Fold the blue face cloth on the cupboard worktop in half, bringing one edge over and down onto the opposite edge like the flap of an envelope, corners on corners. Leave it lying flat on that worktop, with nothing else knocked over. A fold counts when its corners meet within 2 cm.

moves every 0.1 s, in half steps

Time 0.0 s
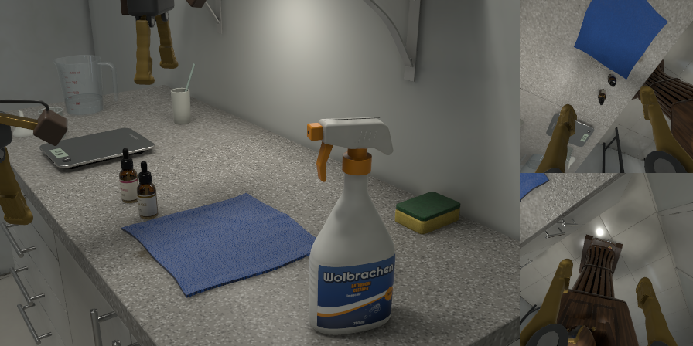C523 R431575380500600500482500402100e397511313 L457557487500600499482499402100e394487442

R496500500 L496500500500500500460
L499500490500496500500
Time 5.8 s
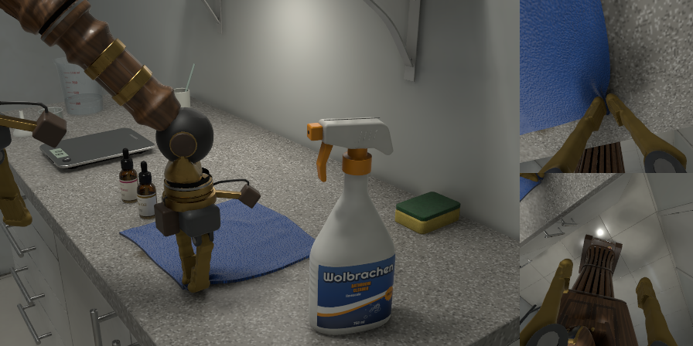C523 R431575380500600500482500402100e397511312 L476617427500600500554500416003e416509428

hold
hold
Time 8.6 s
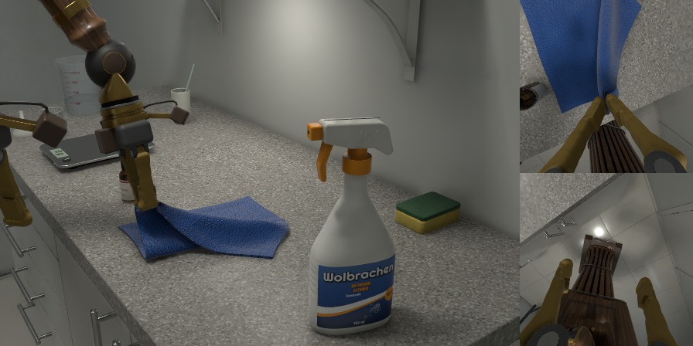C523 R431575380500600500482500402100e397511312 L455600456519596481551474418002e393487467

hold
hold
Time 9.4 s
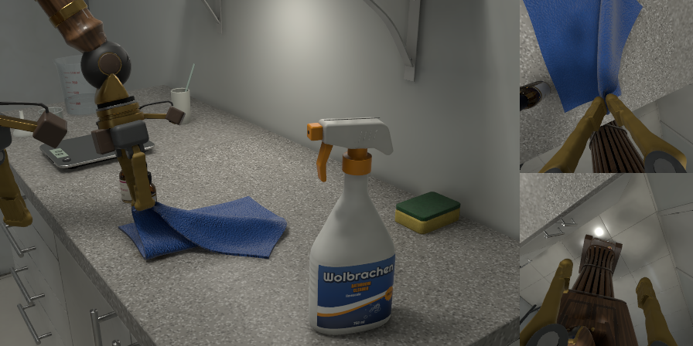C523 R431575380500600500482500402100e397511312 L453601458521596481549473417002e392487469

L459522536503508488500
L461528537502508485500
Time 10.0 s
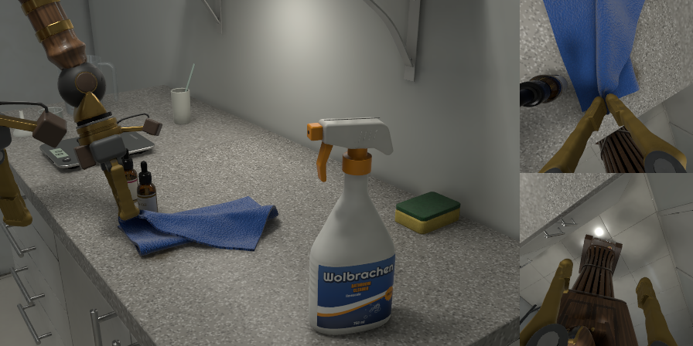C523 R431575380500600500482500402100e397511312 L445610466529594480540469414002e389491484

L484532518
L490522513
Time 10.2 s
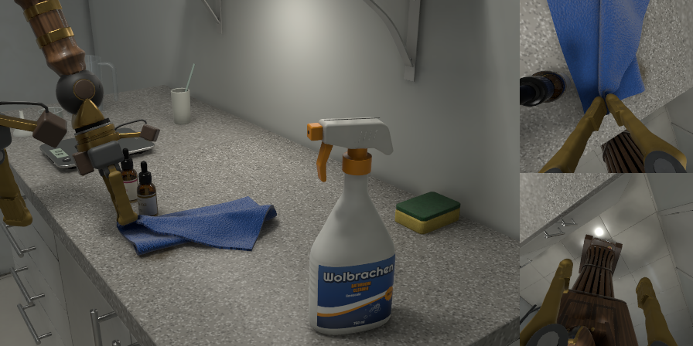C523 R431575380500600500482500402100e397511312 L444613467529594480540469414002e390493487

L493512508500500500524
hold
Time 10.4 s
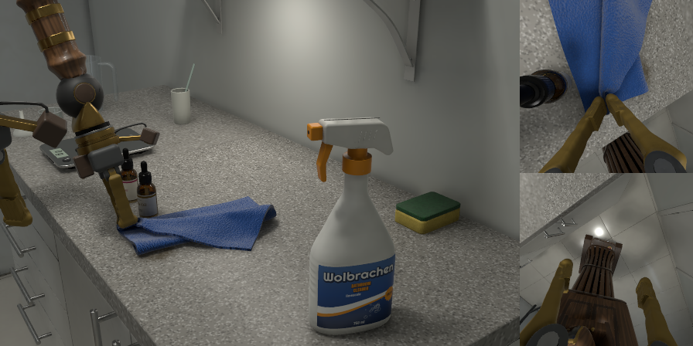C523 R431575380500600500482500402100e397511312 L444614467529594480540469414007e390494488

L496496502
L494482506
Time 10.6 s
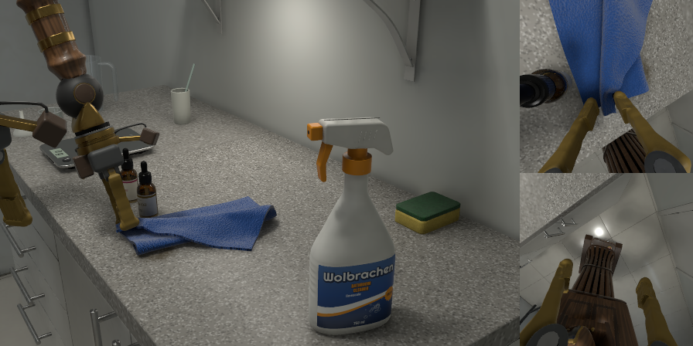C523 R431575380500600500482500402100e397511312 L444613467529594480540469414026e390494489

L493464508500500500504
L498446508502500501500
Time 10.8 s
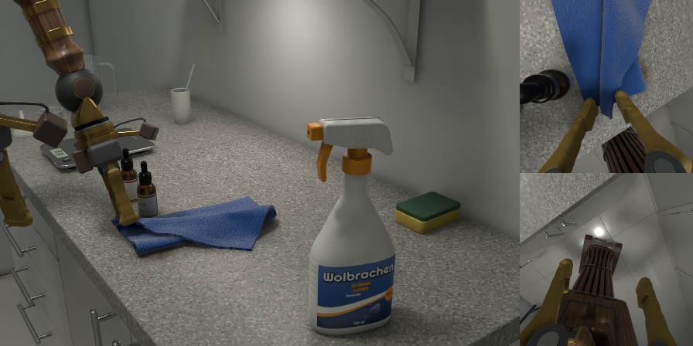C523 R431575380500600500482500402100e397511312 L443611468529594480540469414030e388493488

L507436504502500504500
L531434495508500507500
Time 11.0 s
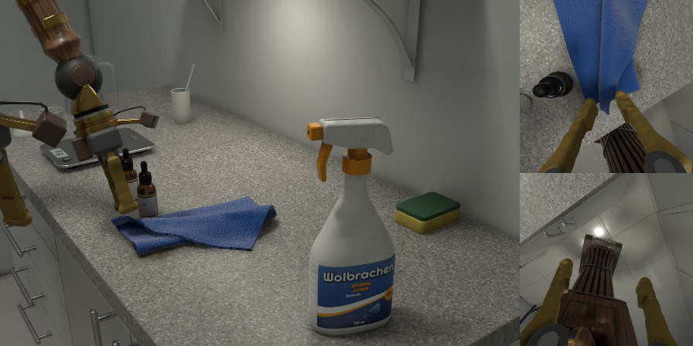C523 R431575380500600500482500402100e397511312 L444607468528594480540470414030e385489485

L553440485507500511522
L578458475510498515500
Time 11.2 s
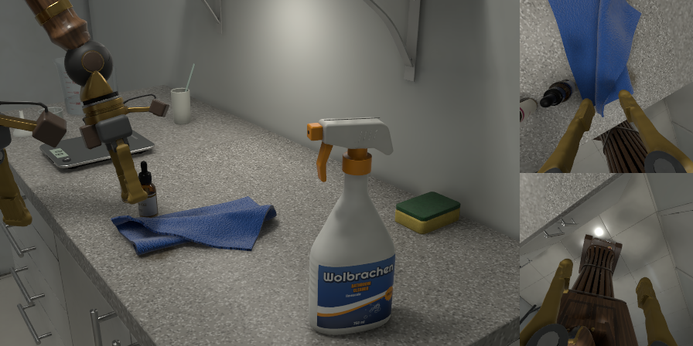C523 R431575380500600500482500402100e397511312 L449600467525595483541474413049e385487478

L596476469510498515500
L608490467511498516500
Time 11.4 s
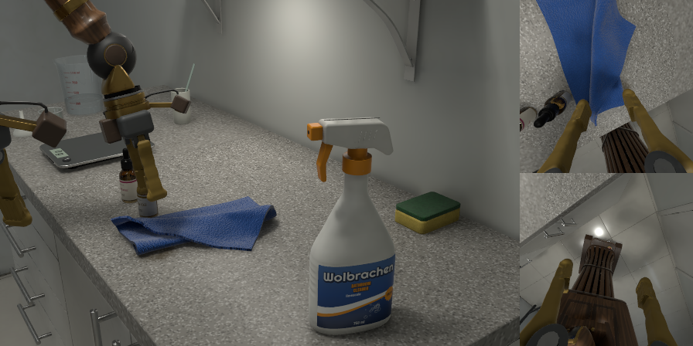C523 R431575380500600500482500402100e397511312 L457599464520597487543479412052e391487469

L613500468511500516500
L614504471512498519500
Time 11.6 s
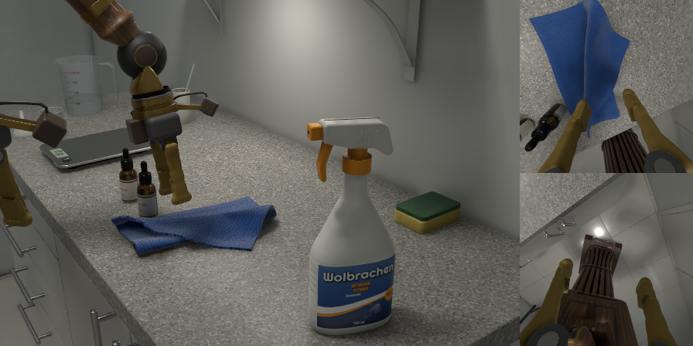C523 R431575380500600500482500402100e397511312 L465599462516598489544483412052e399490462

L613508472512498519500
L612512474512498519500
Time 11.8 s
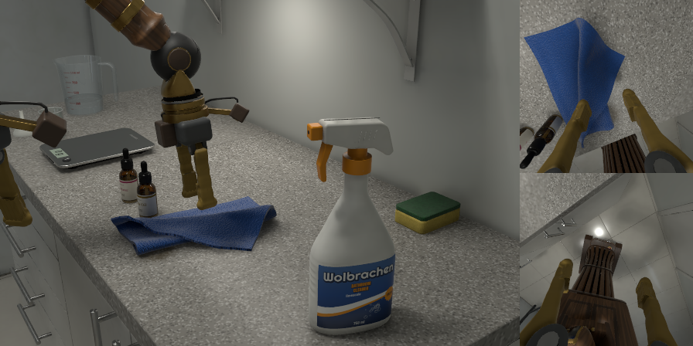C523 R431575380500600500482500402100e397511312 L477599459509599494546490412052e407495455

L608520476513498517500
L591534480511500513500
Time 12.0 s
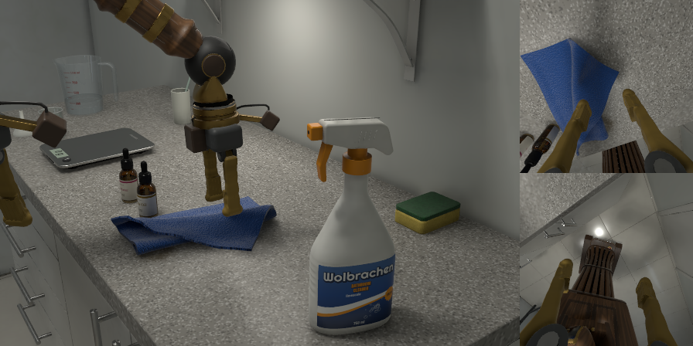C523 R431575380500600500482500402100e397511312 L486601457503600497547496412052e415502450

L573546483506500509500
L551546489504500505500
